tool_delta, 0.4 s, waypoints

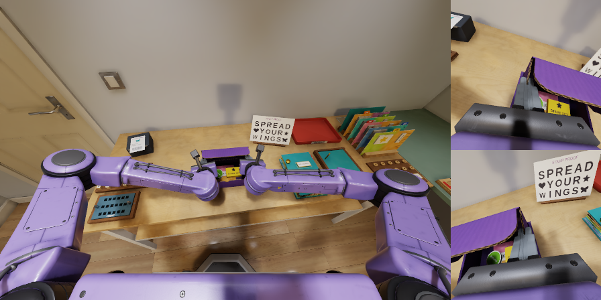R 101 550 409, -3 55 83, 100 5 0, 2. L -96 549 387, -16 55 82, 97 -5 22, 2. Base. Head 0 50. Camera 1501, 0 77 64, 100 0 0

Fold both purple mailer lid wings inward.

R459505500504537502498 L460496499496537497498 B500500500 E500500
